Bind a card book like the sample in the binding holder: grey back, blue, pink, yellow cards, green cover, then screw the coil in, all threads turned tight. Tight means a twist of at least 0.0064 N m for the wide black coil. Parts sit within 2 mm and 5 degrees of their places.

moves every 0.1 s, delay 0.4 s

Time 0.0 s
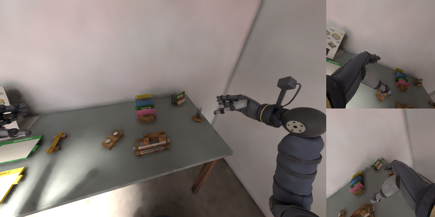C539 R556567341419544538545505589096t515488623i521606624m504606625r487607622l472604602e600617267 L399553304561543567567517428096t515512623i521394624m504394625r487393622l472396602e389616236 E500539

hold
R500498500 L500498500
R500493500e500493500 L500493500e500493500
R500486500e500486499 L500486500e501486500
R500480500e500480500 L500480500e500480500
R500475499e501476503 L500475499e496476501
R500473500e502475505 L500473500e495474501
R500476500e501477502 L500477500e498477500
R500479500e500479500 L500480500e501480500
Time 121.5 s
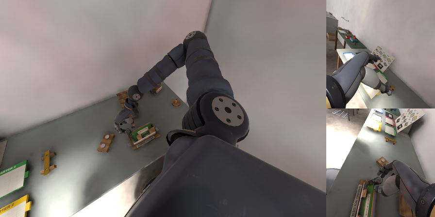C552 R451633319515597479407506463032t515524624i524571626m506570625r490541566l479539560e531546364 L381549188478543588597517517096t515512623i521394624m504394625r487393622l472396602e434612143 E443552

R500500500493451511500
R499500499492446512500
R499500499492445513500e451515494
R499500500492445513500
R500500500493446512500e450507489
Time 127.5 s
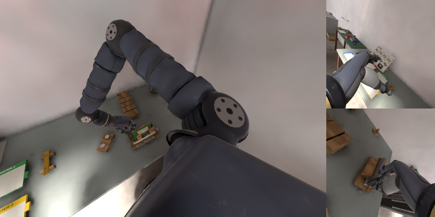C552 R451634318514597478584500554020t515528624i524562626m506563625r490543556l478541551e470530339 L381549188478543588597517516096t515512623i521394624m504394625r487393622l472396602e433612143 E443552

R500499500492447512500i500505500r500498506l501498505e542530532
R499499500493447513500r500500505l500499504e543520527
R500500501493447513500r500500503
R500500500492447513500r500500502l500500502e552506520
R500499499492447512500r500500502e564514521
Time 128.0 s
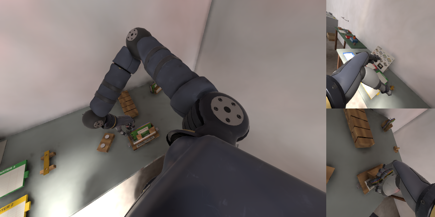C552 R451634318515596478525518595031t515524624i524570626m506570625r490541559l478540553e485541353 L381549188478543588597517516096t515512623i521394624m504394625r487393622l472396602e433612143 E443552

R501500500492447512500r500500502
R501500501492447513500r500500502l500500502
R501500501493451512500r500500502
R501500500493455510500r500500502
R499500501494462509500l501500501e517488499
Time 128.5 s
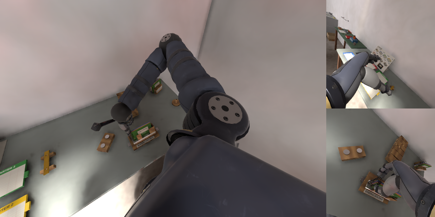C552 R451634318515596478432526568032t515523624i524570626m506570625r490541563l478540557e513546363 L381549188478543588597517516096t515512623i521394624m504394625r487393622l472396602e433612143 E443552

R498500501495472508500r500499501
R499500501496479505500
R501500501497481504500l500499501
R500500501498481505500
R499500501498480505500e503507501
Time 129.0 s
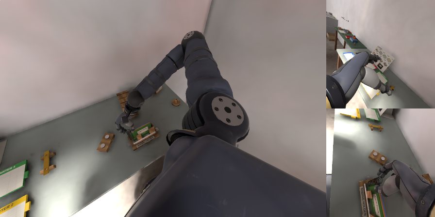C552 R451634318514597478401514500032t515523624i524570626m506570625r490541566l479540559e528542364 L381549188478543588597517516096t515512623i521394624m504394625r487393622l472396602e433612143 E443552

R499500501497478505500
R501500500496476505500e513532502
R501500500496474506500e509533501 Le500499500
R501500500496473506500e503530500 Le500499500
R500500500495465508500e493530499
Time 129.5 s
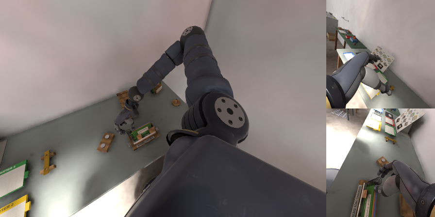C552 R451634318514597479407506464032t515523624i524570626m506570625r490540566l478539560e528543364 L381549188478543588597517516096t515512623i521394624m504394625r487393622l472396602e433612143 E443552

R500500500494454510500
R499500500492448512500
R498499500492446513500
R499499500492446512500e453510493
R500499500493448512500
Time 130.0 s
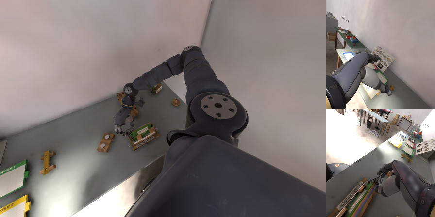C552 R451634318515597479445490417032t515523624i524570626m506570625r490540566l478539560e525559364 L381549188478543588597517516096t515512623i521394624m504394625r487393622l472396602e433612143 E443552

R500499500495464508500
R500500500498484503500
hold
hold
hold
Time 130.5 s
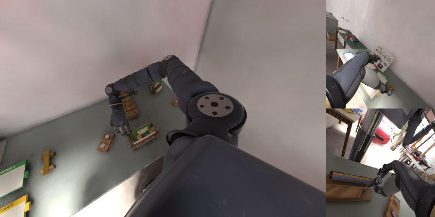C552 R451633318514596477531474409032t515523624i524570626m506570625r490540566l478539560e505565360 L381549188478543588597517517096t515512623i521394624m504394625r487393622l472396602e433612143 E443552

hold
R500500500501501500500t500502500i500496500m500498500
R500500500501502499500t500505500i500494500m500495500
R501500500501502499500i500494500
R500501500500502500500t500504500i500494500m500495500
